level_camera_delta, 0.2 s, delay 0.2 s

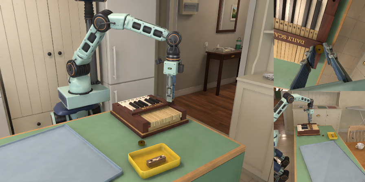R 167 365 979, -1 100 1, 42 0 91, 27. Base. Camera 472, 0 32 95, 100 0 0

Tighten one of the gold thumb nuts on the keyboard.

R500500500500525500490 B500500500
